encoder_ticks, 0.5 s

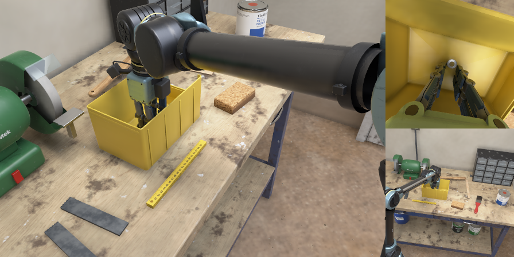R joints -22 11 106 0 89 -22, 836 238 27, 0 0 -100, 70 -72 0, 26. Camera 201 296 552, 74 -18 -64, -24 -97 -1
1793,2177,3249,2046,3066,1801,26

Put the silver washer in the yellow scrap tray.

1793,2163,3179,2046,3067,1800,38
